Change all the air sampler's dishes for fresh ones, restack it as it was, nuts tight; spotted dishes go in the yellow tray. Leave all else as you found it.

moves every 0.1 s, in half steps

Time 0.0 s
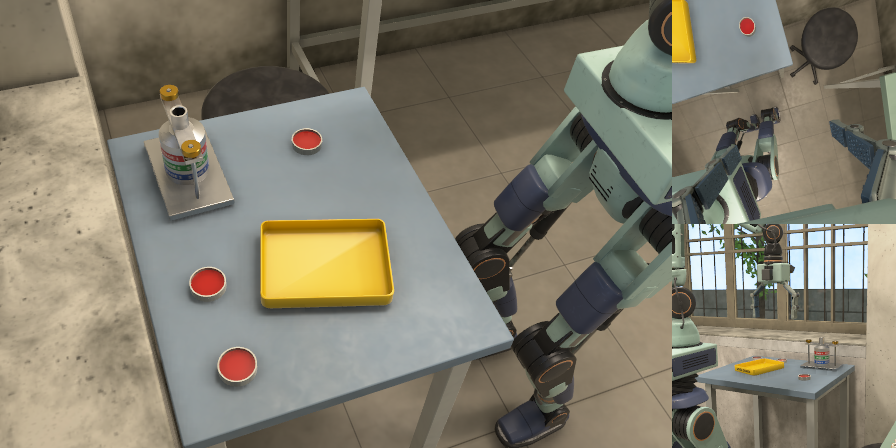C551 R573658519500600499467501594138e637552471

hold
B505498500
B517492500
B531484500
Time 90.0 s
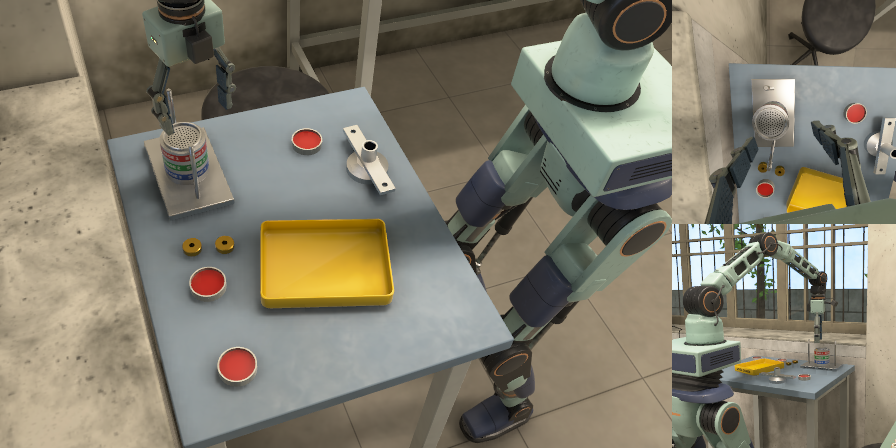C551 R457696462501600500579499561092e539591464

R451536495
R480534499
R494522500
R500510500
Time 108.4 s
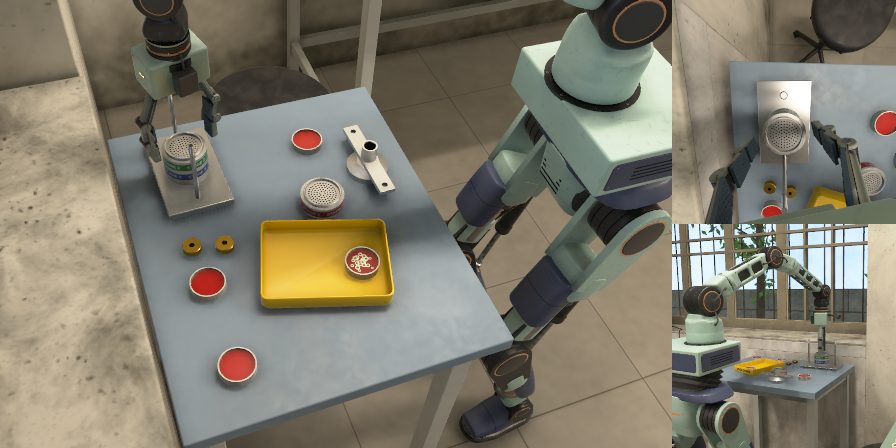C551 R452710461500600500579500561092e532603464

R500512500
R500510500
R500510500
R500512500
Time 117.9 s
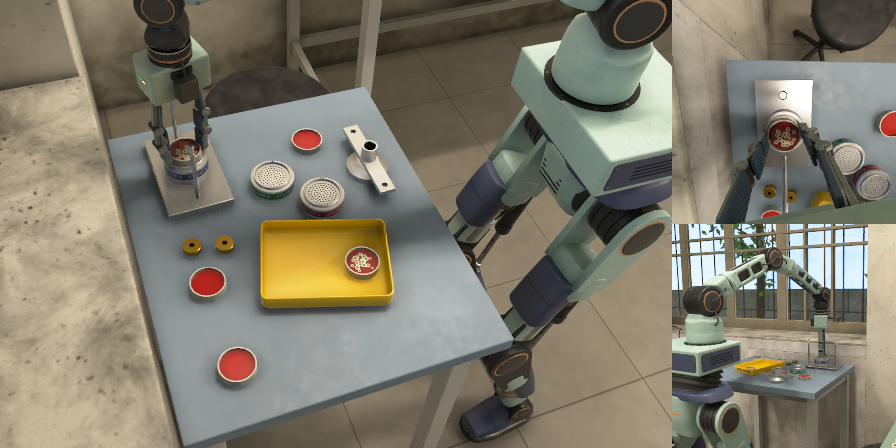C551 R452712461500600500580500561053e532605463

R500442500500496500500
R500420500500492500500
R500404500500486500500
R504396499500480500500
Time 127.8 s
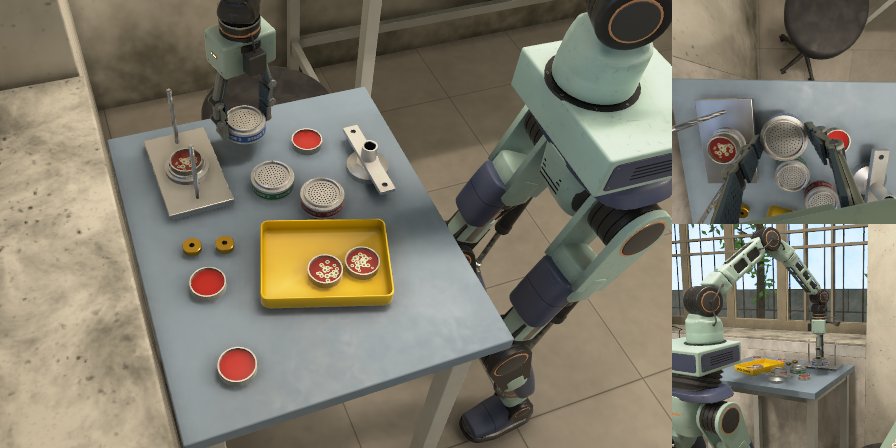C551 R477716481499600500580501560072e542587473

R524550521
R509540508
R501526502
R500512500
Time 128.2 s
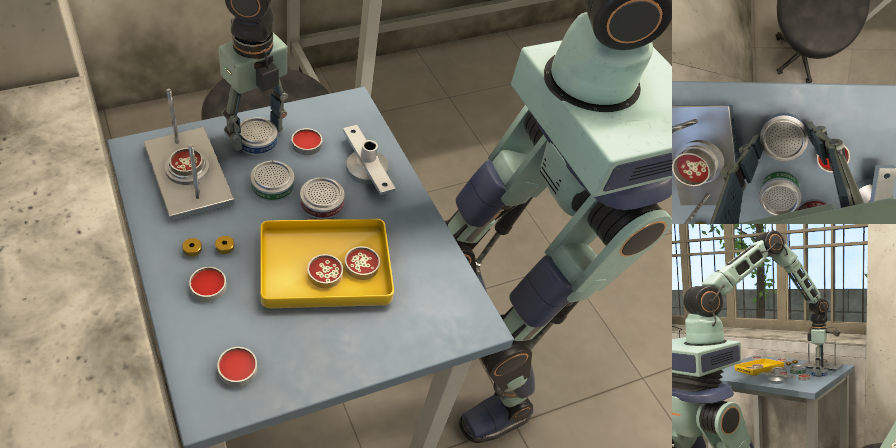C551 R480725484500600500580500560072e539591474

hold
hold
hold
R500502500500500500517
hold
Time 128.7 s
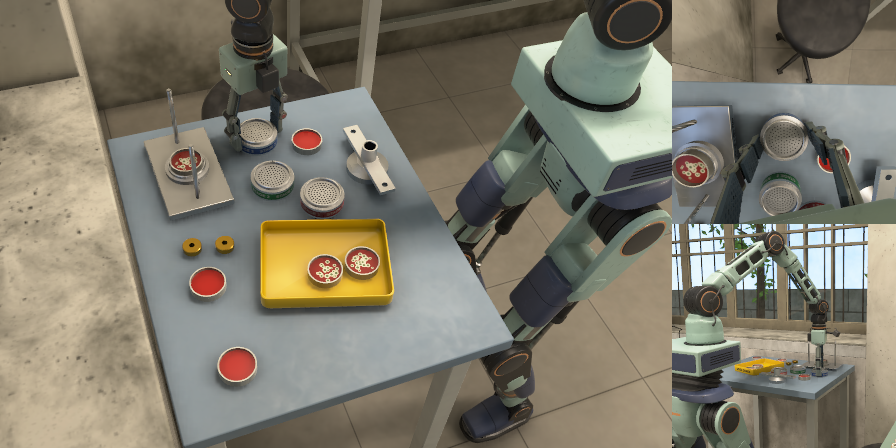C551 R480725484500600500580500560073e539591474

hold
hold
hold
hold
R500492500
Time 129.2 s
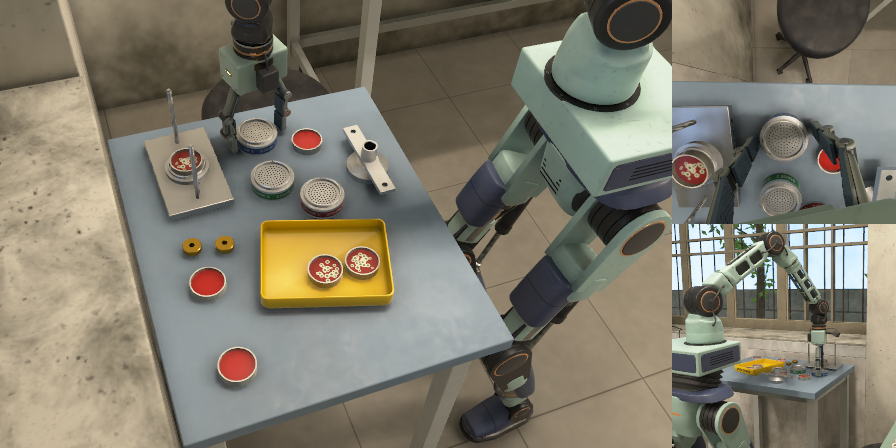C551 R480726484500600500580500560090e539591474

R500480500
R496464495
R489446491
R472442477500500500481
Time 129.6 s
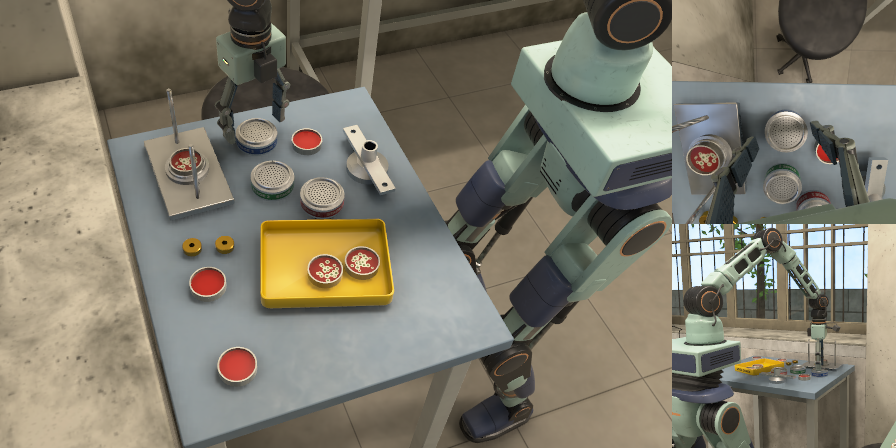C551 R479718483500600500580500560090e542587473

R447454458
R430470444
R423480437
R423492437
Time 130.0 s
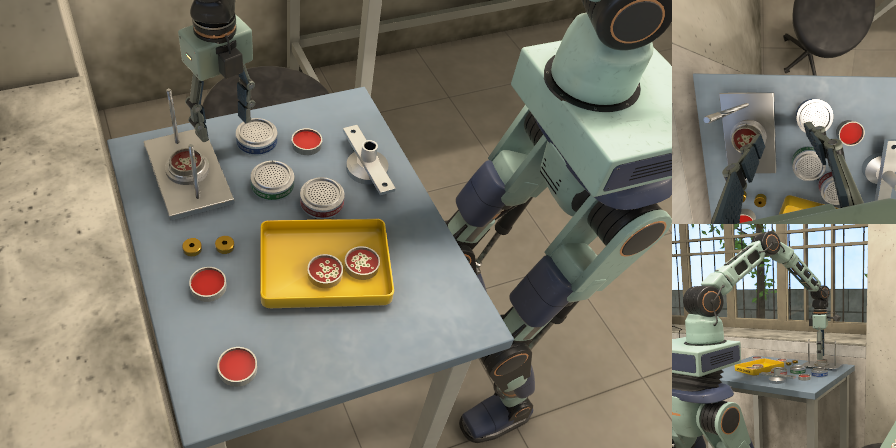C551 R465710472500600500580500560071e538592467

R426504440
R441518451
R465528472
R485528489
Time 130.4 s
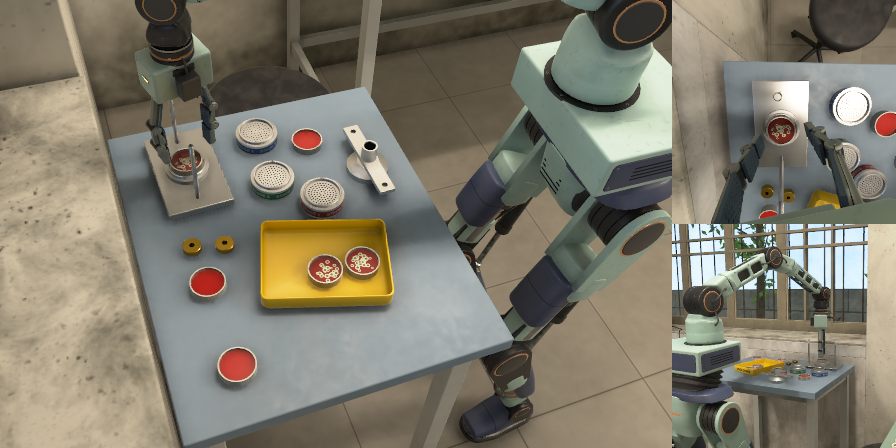C551 R453713462501600501580499560070e532605463

R496518498
R498510501
R498502501
hold
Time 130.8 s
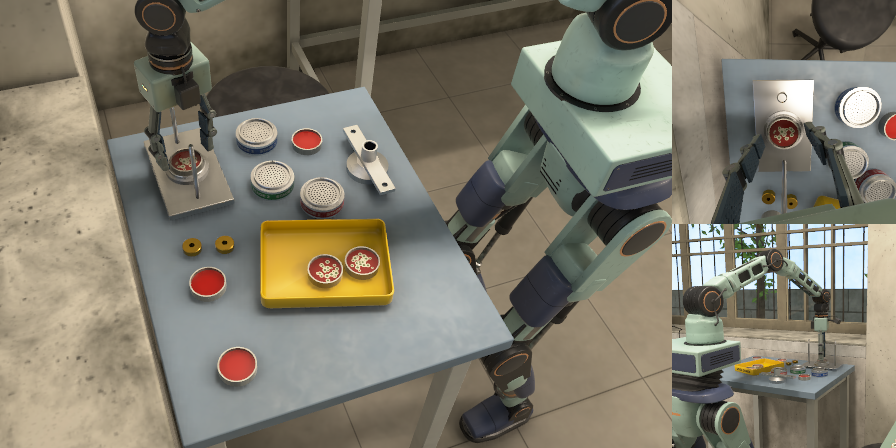C551 R452716462500600500580500560071e531606463

hold
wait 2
R500502500
R500506500
R500510497
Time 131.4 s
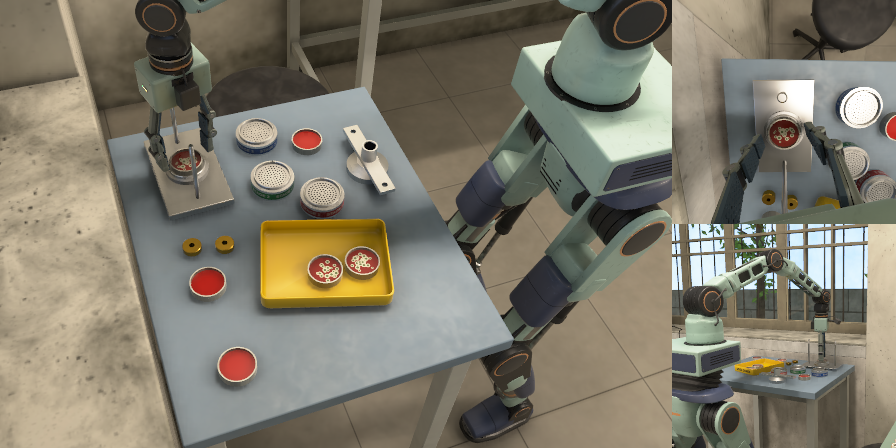C551 R452717462500600500580500560070e531607463

R500510497
R500510500
R500512500
R500510500
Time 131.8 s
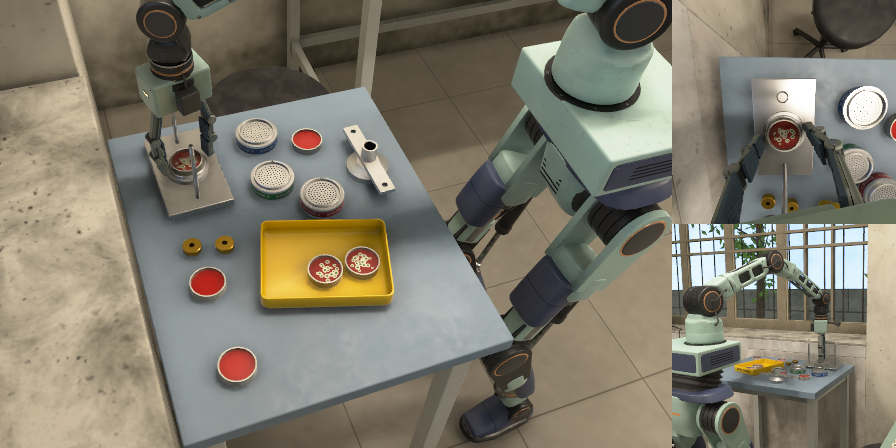C551 R452719461500600500580500560070e530608463

hold
hold
R500500500500500500481
hold
hold
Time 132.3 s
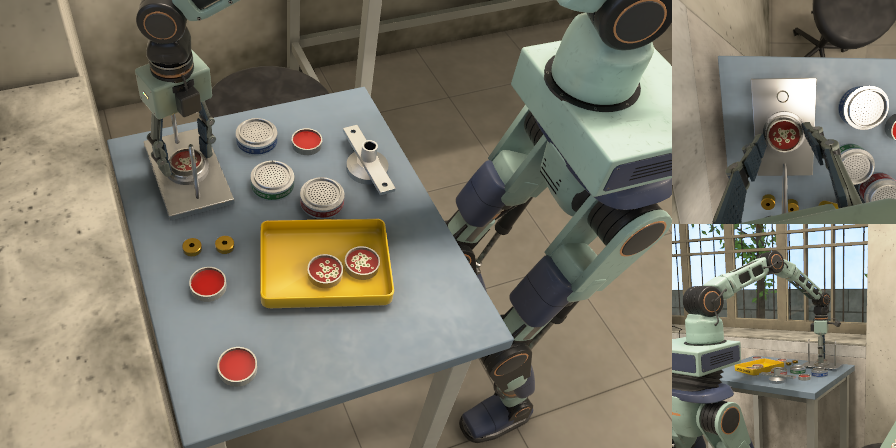C551 R452719461500600500580500560059e530608462

hold
hold
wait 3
R498488501
R500470503500498500500
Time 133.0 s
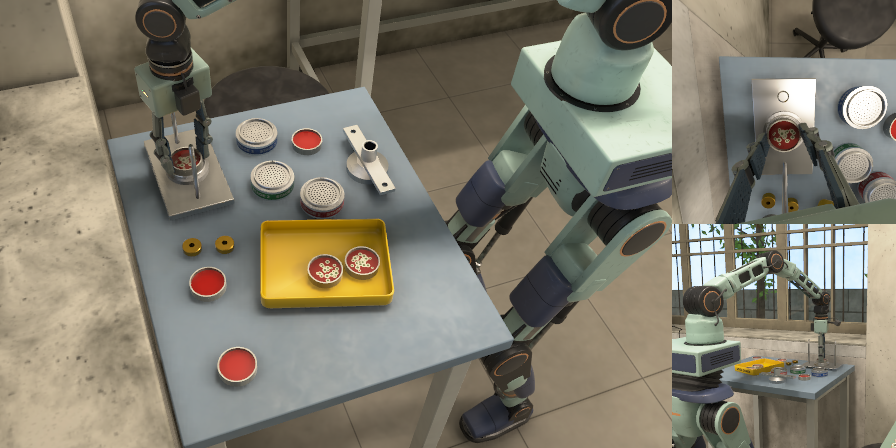C551 R452717461500600500580500561053e530608462

R501444502500496500500
R502424499500492500500
R499408498500486500500
R502398499500480500500
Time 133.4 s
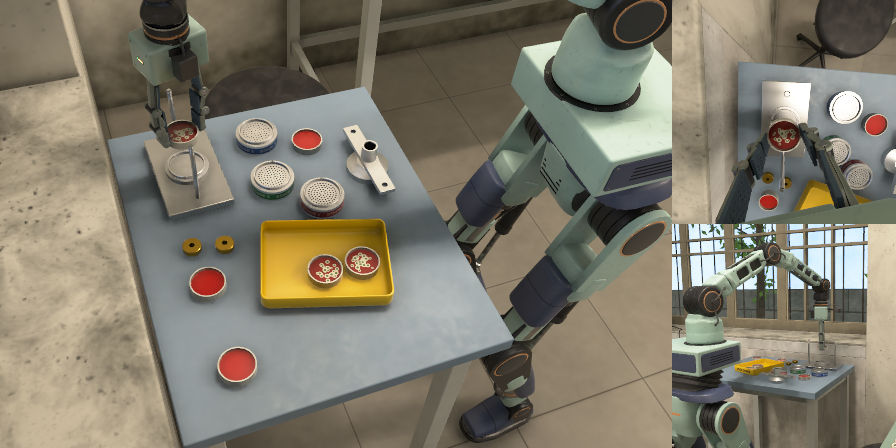C551 R452700461500600500574500567053e534600463

R511396491500478500500
R524410476500480500500
R544444453500478497500
R564480433500478497500
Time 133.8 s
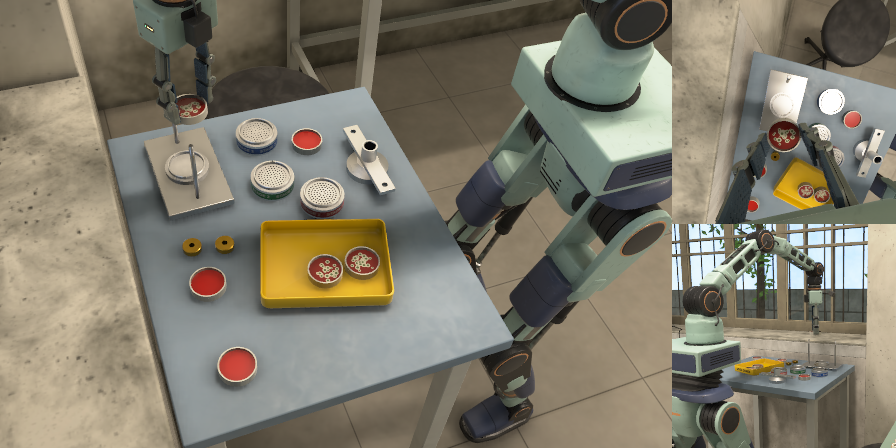C551 R459684454500600500562500578053e542588462

R569506424500478500500
R573518423500478500500
R571524427502480499500
R572526424500478497500
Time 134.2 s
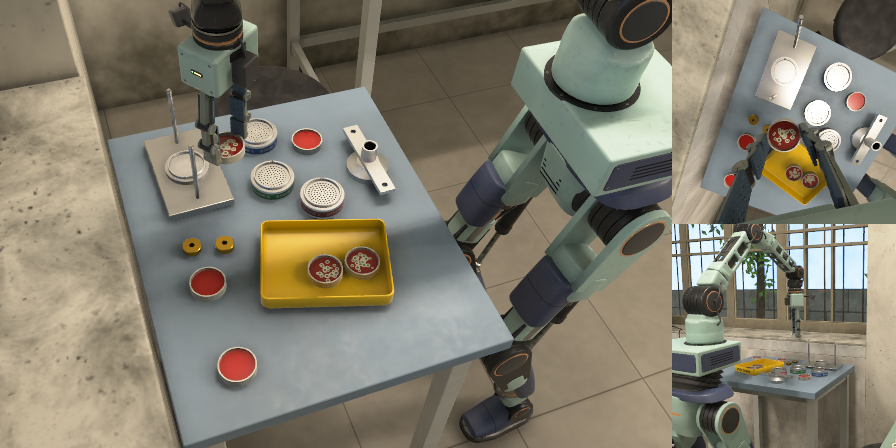C551 R475688437499600500548500588053e551579456

R572524424499478498500e527478482
R569526427500480500500e525482483
R569532427500480500500e521490476
R566544429499478498500e515498471
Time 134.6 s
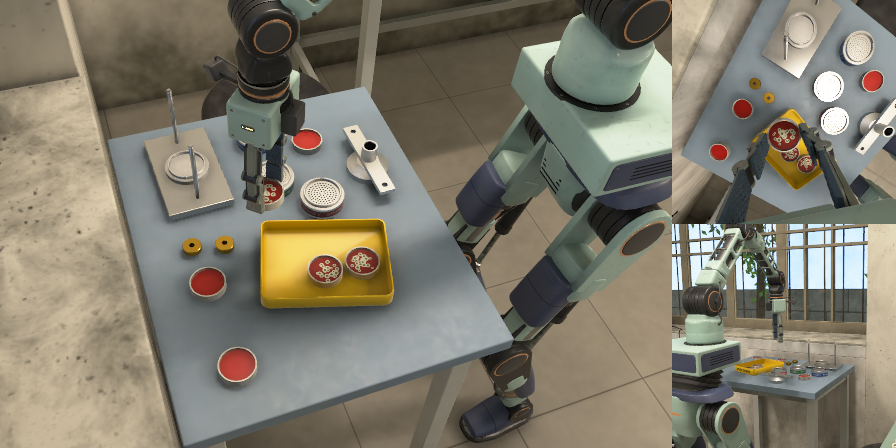C551 R491695421499600500533500594053e557575451

R553564443499480498500e496512471
R538582461500482500500
R520596480500488500500
R505594493499494498500
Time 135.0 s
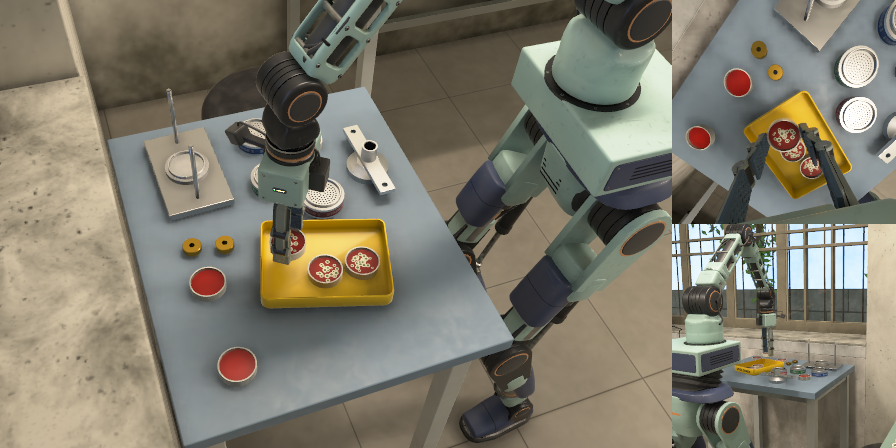C551 R498713414500600501522499597053e554580444

R500576500
R498554501
R501530502
R500516500
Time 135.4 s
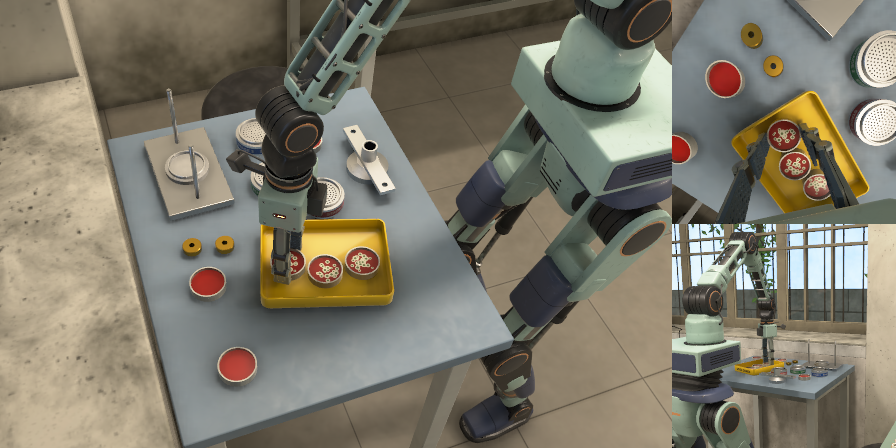C551 R498724414500600500522500598053e548587442

hold
hold
hold
R500502500500500500515
hold
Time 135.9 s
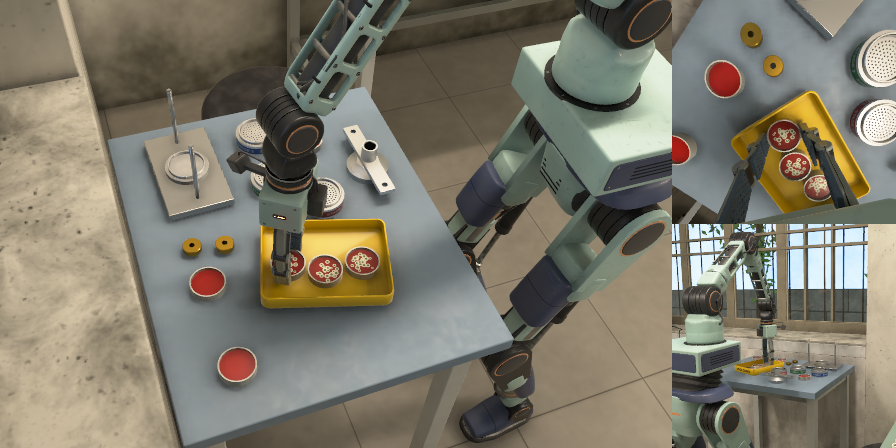C551 R498724414500600500522500598055e548588441

hold
hold
hold
hold
R500492500
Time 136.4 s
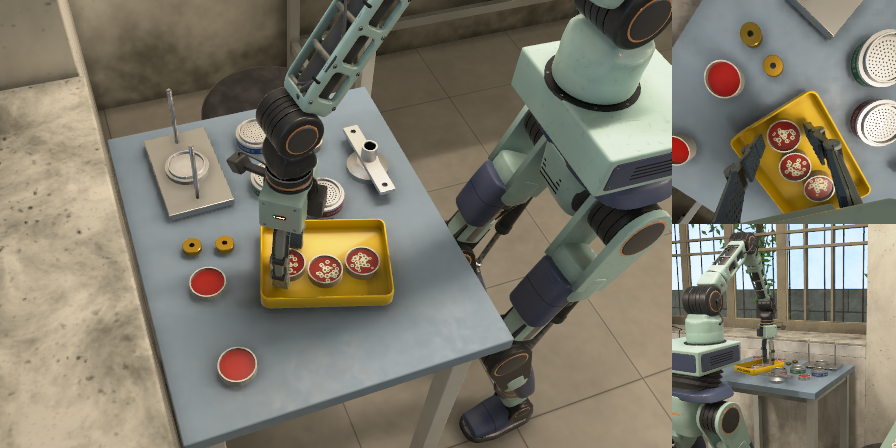C551 R498724414500600500522500598068e548588441

R500480500
R498464491500504500500
R492450475500514500500
R482452452500524500503
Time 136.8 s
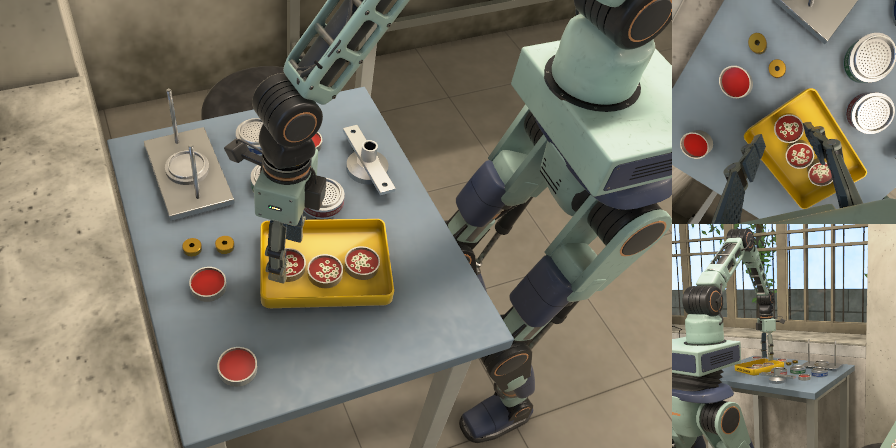C551 R496716410500600500529500596068e551584441

R474468427500532500500
R470486412500538500500
R467498404500538500500
R465504406500538500500
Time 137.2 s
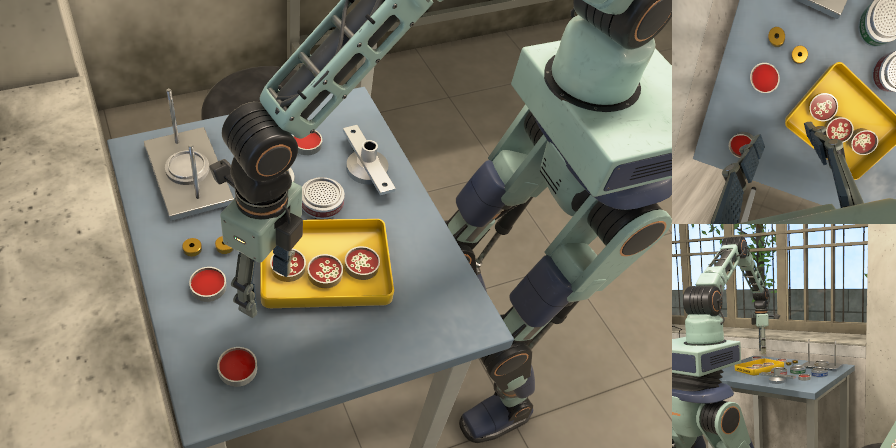C551 R489713391501600500555499584071e551591431

R466506407498538501500
R468510409500538503500
R469520410498536501500
R474530427498530501500
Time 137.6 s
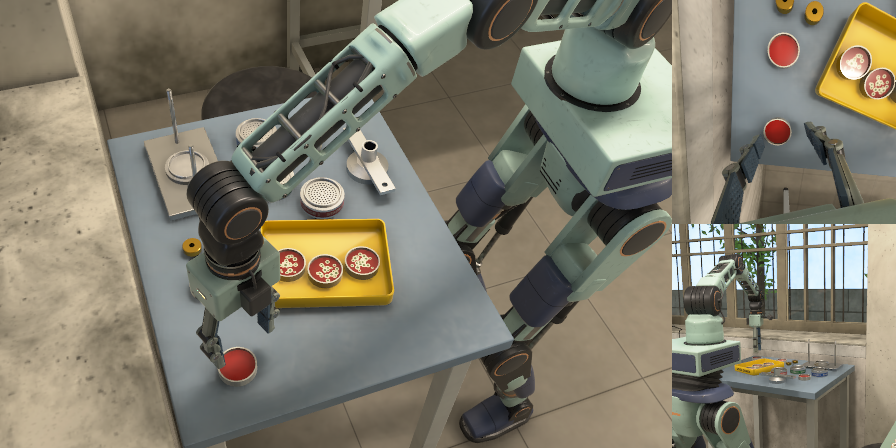C551 R483716371501600501576499566071e548609419

R483536459497518503500
R491530484497508503500
R496518495
R497508500
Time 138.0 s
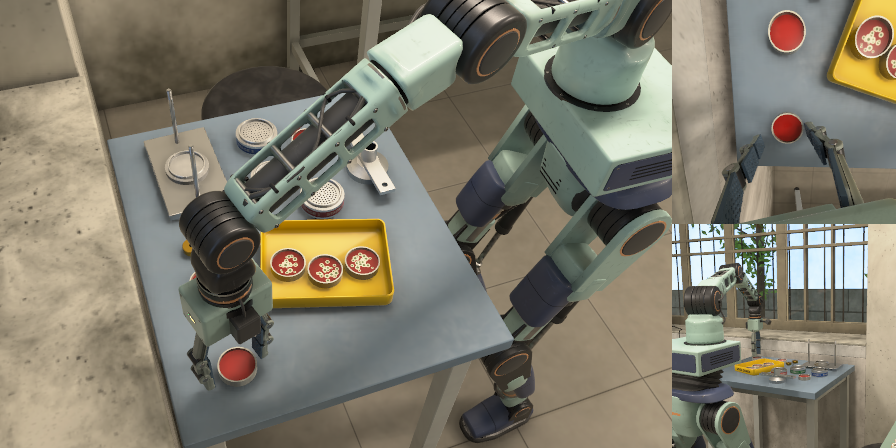C551 R481722368500600500580500561071e547618415

hold
hold
hold
R501500502
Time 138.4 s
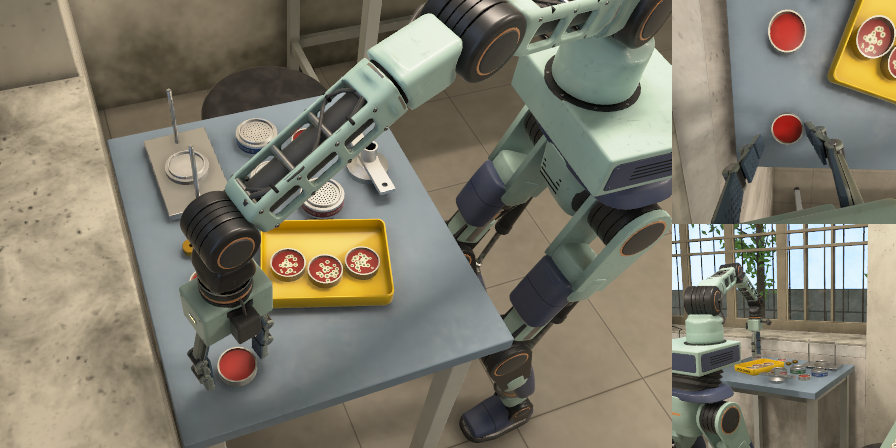C551 R481722368500600500579500561071e547618416

R502502506
R504504507
R504504510
R501506507
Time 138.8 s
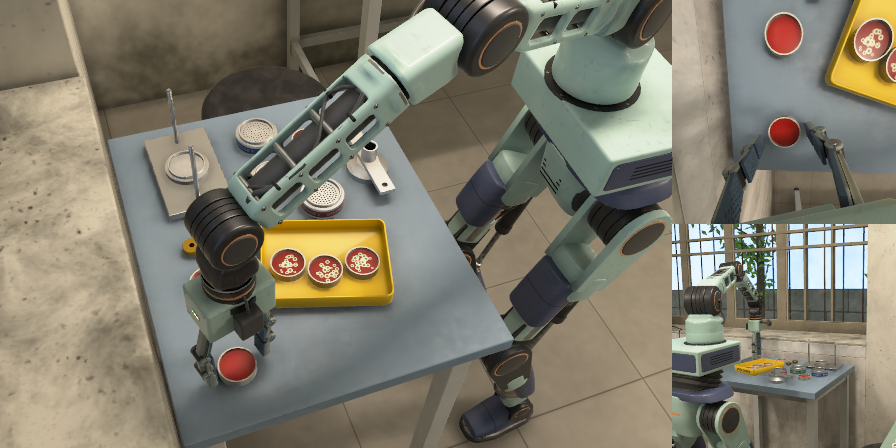C551 R482723370500600500579500561071e547616416

R501508504
R501512502
R502512499
R500508500
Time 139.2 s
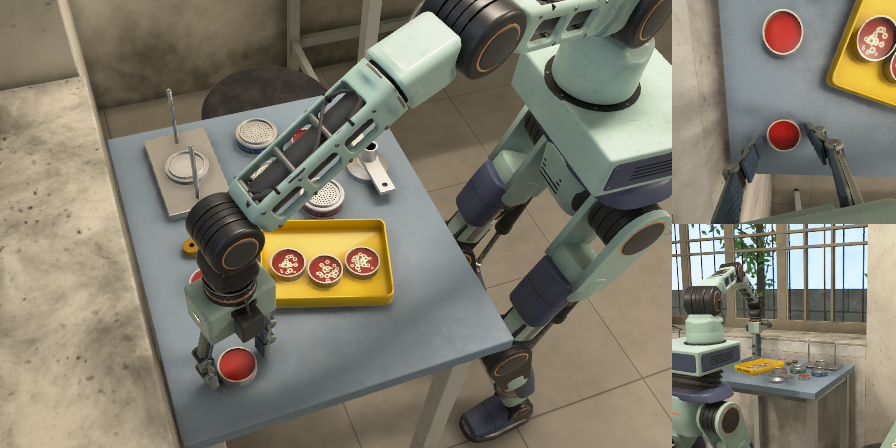C551 R482725370500600500579500561071e546617416

R500504500
hold
R500500500500500500479
hold
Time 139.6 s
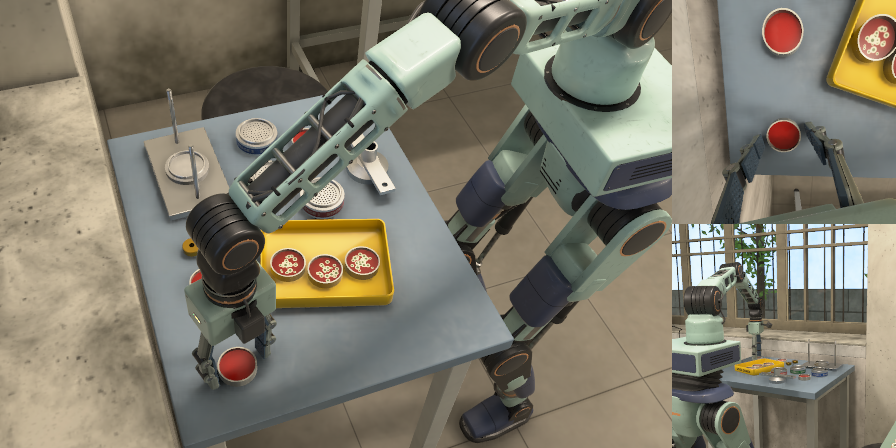C551 R482725370500600500579500561067e546617416

hold
hold
hold
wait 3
R500486500
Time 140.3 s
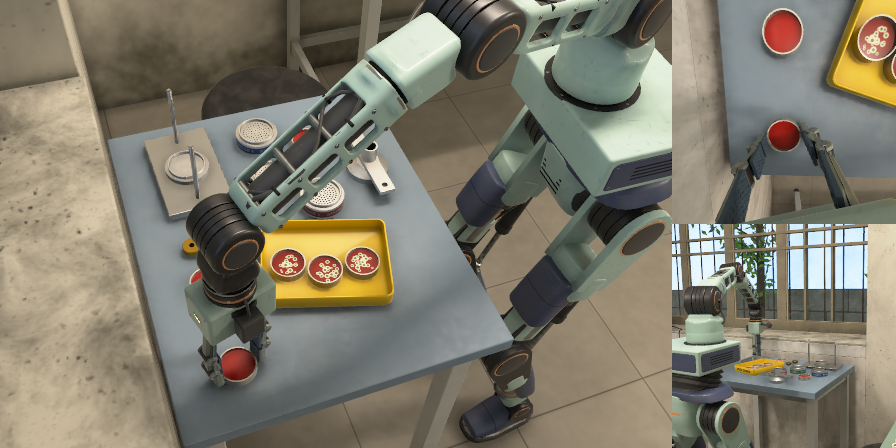C551 R482725370500600500579500561054e546617416

R500468503
R495450518
R488440537
R479438561
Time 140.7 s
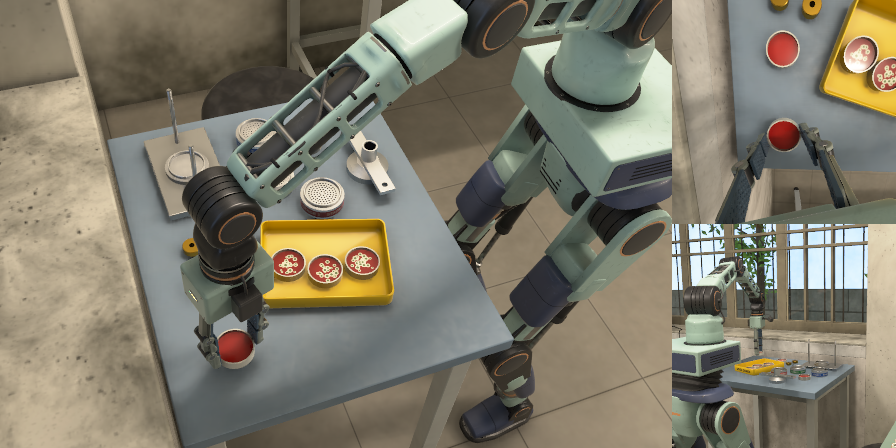C551 R480715374500600500579501561054e547609419

R474444579
R471452589
R471458592
R470460593
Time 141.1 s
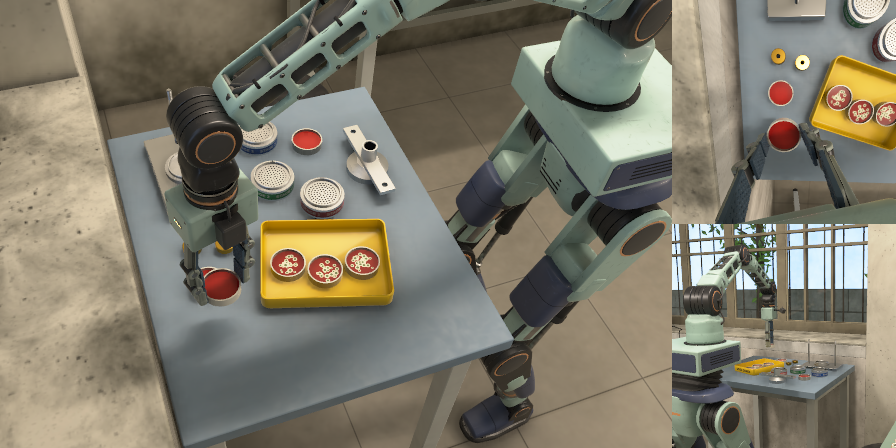C551 R474704392500600499579501561054e546599429

R470460593
R471460592
R470458593
R471460592
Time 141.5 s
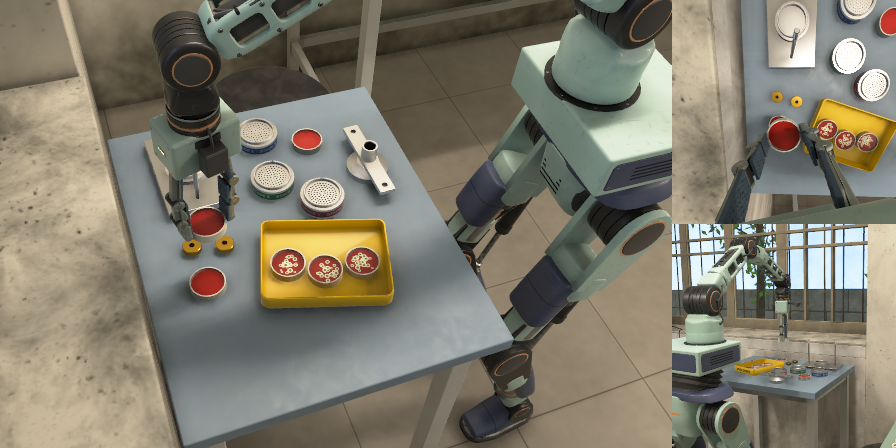C551 R469697410500600499579501561054e545592440

R470460593
R470460593503500500500
R470460593
R470460593
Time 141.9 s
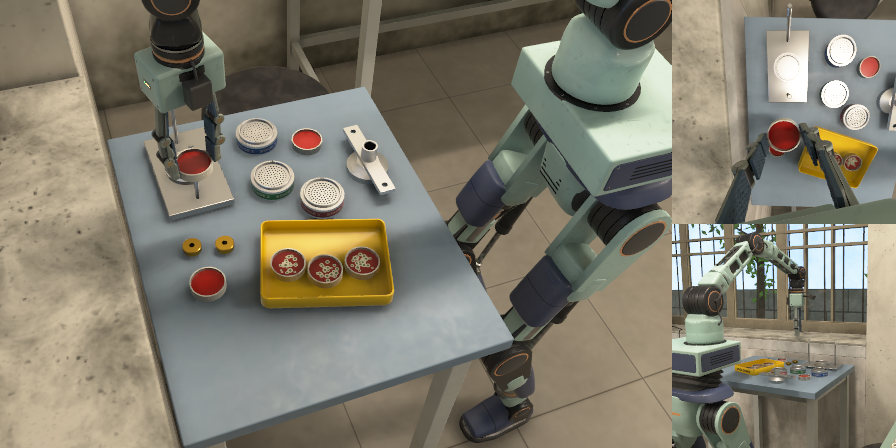C551 R462687433500600500579500561054e544589449

R470460593
R470466593
R471478592
R477518576
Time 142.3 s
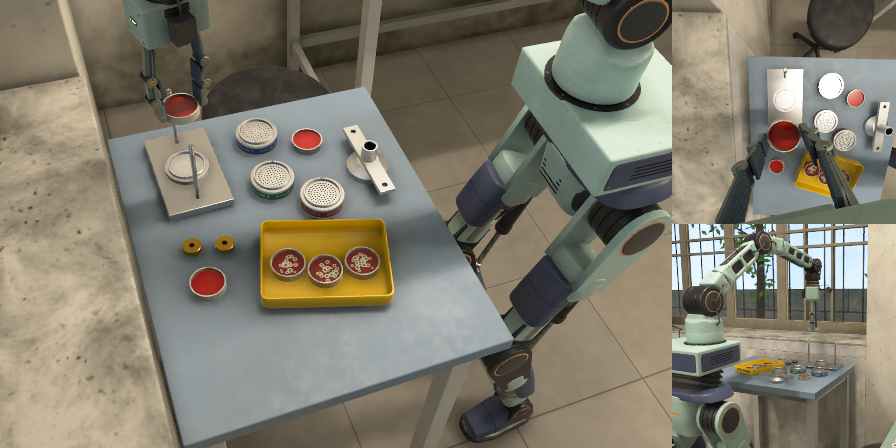C551 R455679453500600500579500561054e541590459

R481560557
R488588529
R497600508
R499604498
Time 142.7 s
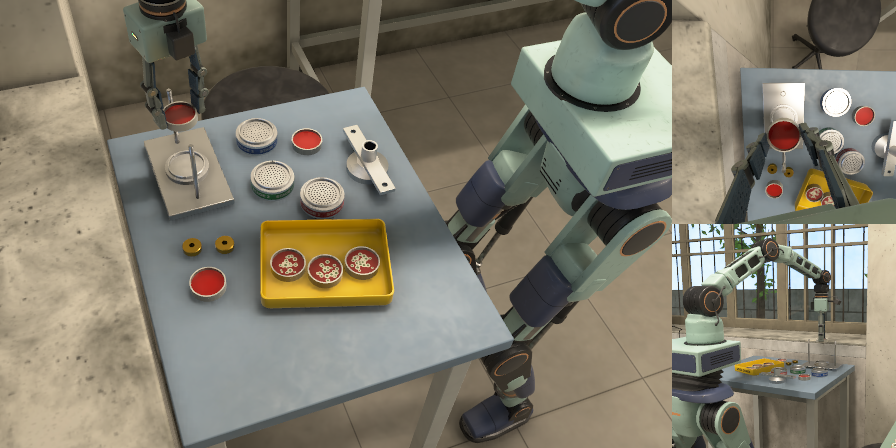C551 R452696462500600500579500561054e535597462

R500600497
R500580500
R500556500
R500530500
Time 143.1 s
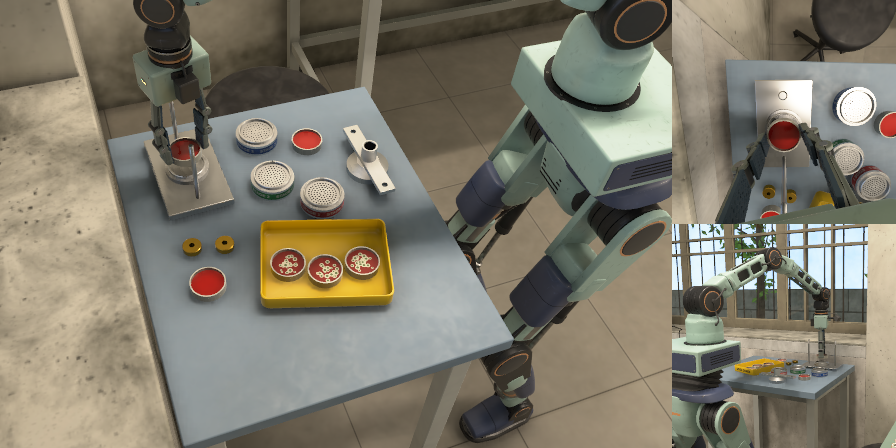C551 R452714461500600500579500561054e531605462

R500516500
hold
hold
hold
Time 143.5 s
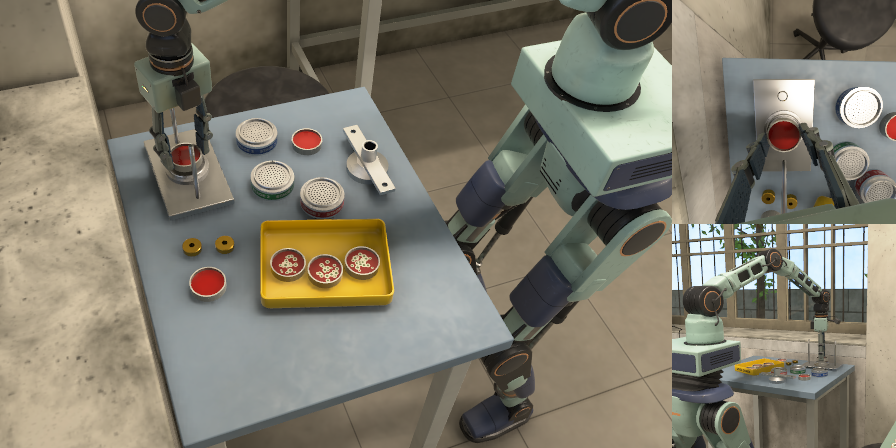C551 R452716461500600500579500561054e531606462

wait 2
R500502500
R500506500
R500510500
R500510500
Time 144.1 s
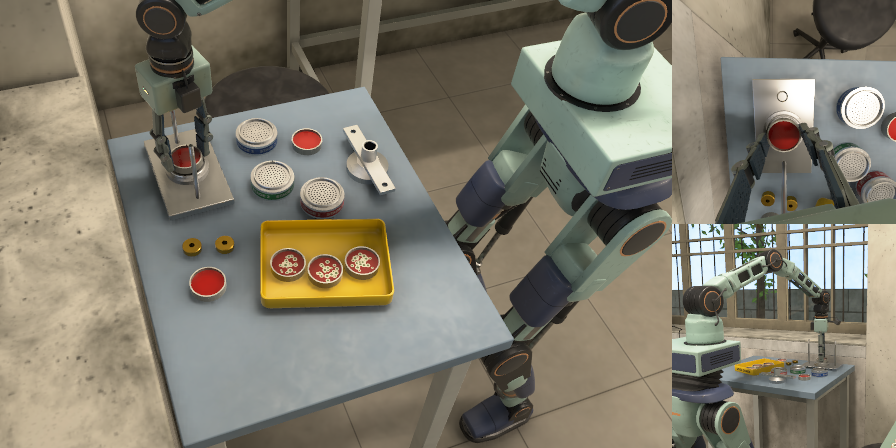C551 R452718461500600500579500561054e531607462

R500510500
R500512500
hold
R500504500
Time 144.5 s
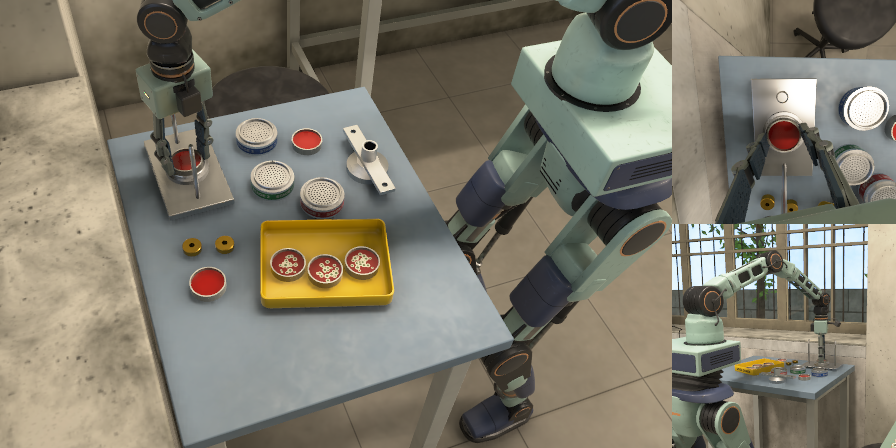C551 R452719461499600500579500561054e530608462

R500500500
hold
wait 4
R502500499500500500514
hold
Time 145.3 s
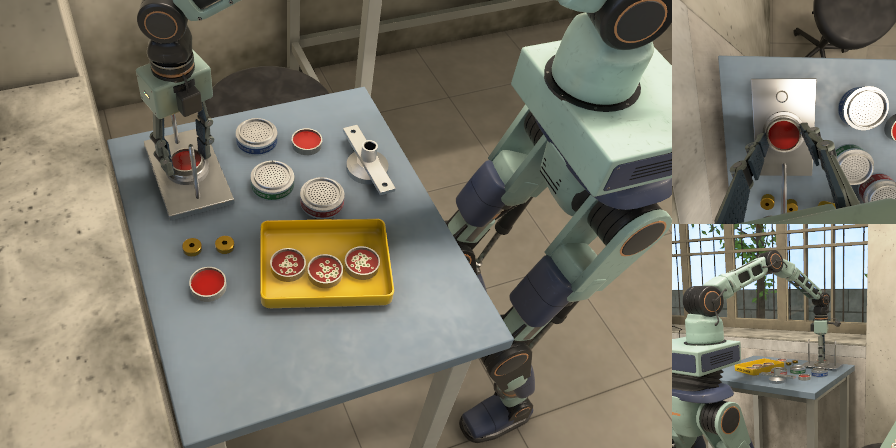C551 R453719461500600500579500561062e530608461

hold
hold
R500496500
R500484500
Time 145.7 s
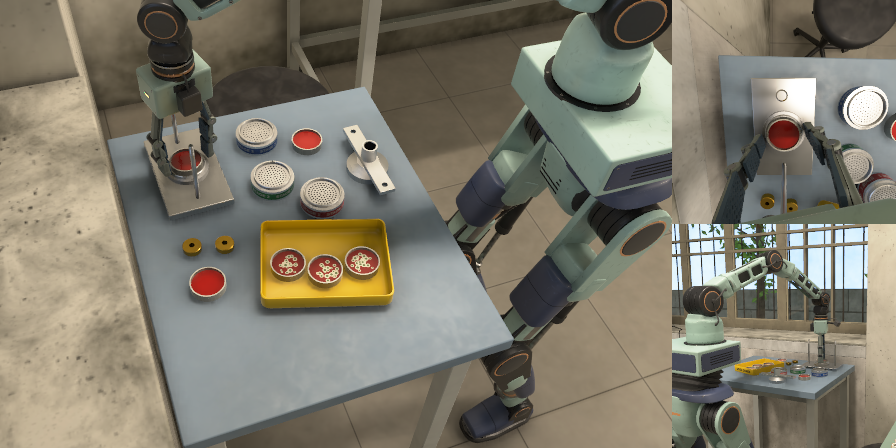C551 R453719461500600500579500561068e530608461

R505472506
R519460515
R535460531500500500524
R556474546
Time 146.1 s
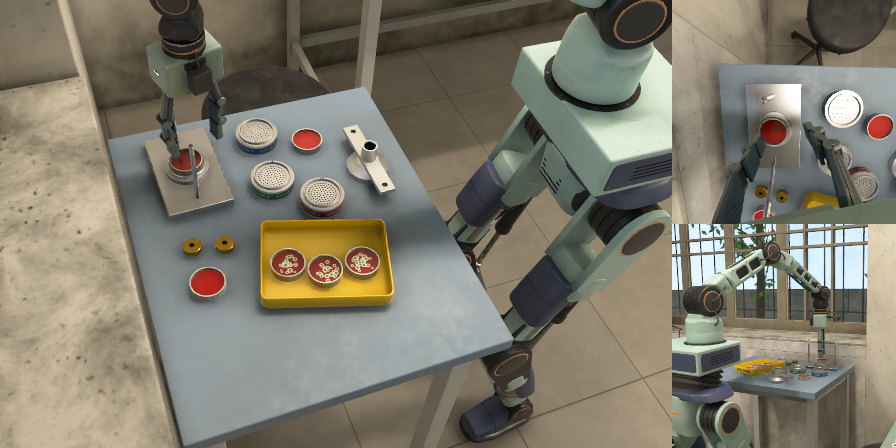C551 R458711466499600500579501561068e534599463

R569492557
R574500560
R573510559
R567522555
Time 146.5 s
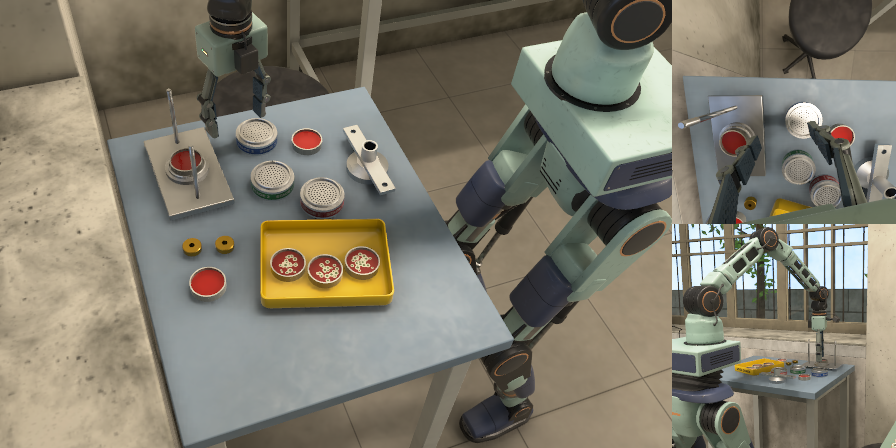C551 R474712479499600500579501561088e542587469

R555530545
R534534526
R513532512
R503522503
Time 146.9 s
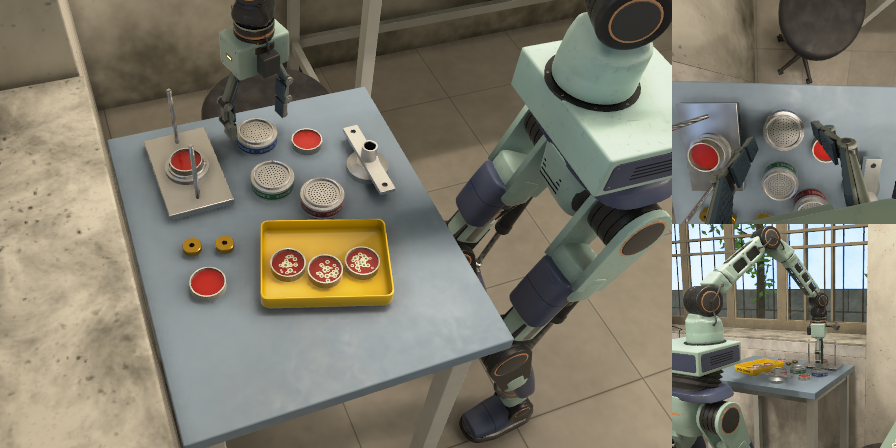C551 R481719484499600500579500561092e542586472

R500510500
hold
hold
hold
R500502500
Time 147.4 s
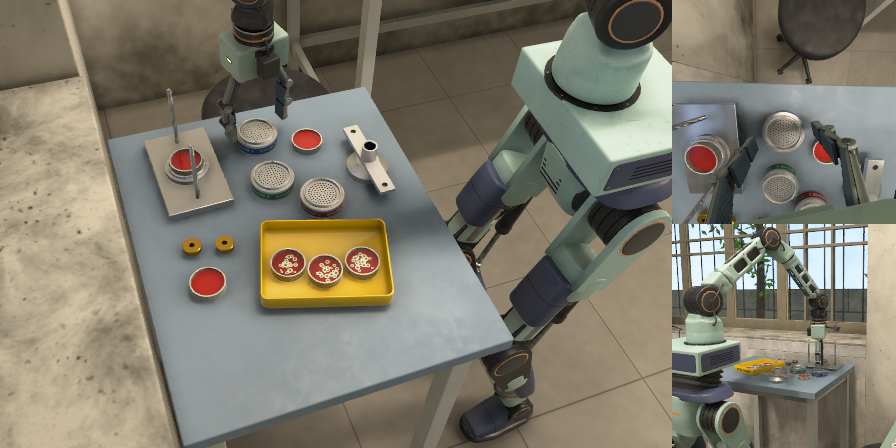C551 R480719484500600500579500561092e542587472

R499504498
R499508498
R499510498
R500512500
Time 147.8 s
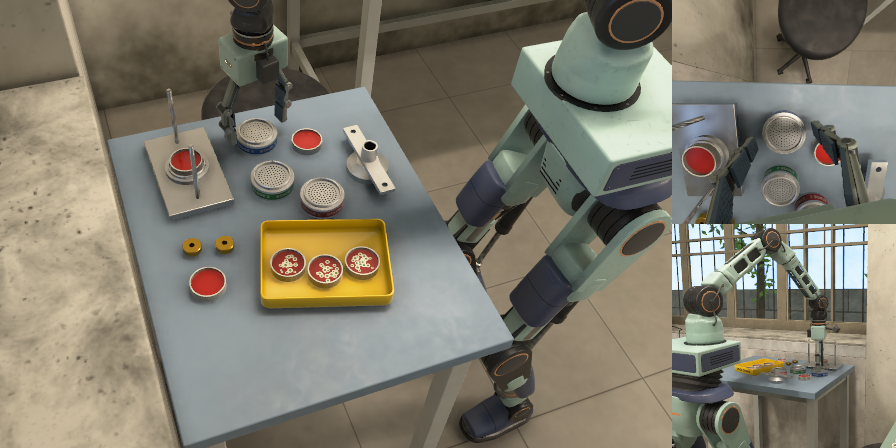C551 R480721484500600500579500561092e541588472

R500512500
R500512500
R500512500
R500510500
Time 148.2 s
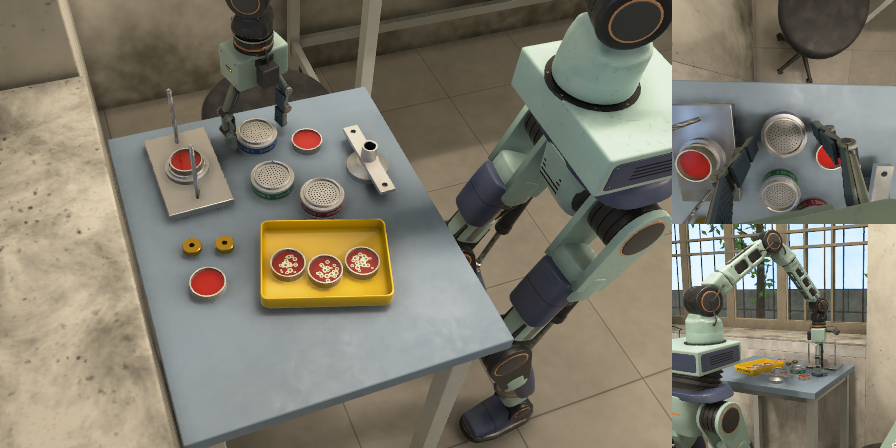C551 R480724484500600500579500561092e540590472

R500510500
R500510500
hold
hold
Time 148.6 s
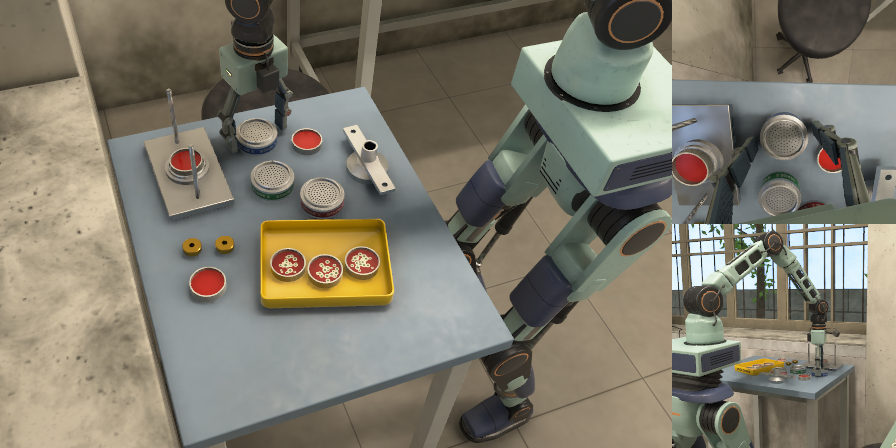C551 R480725484500600500579500561092e539591472

R500500500500500500472
hold
hold
hold
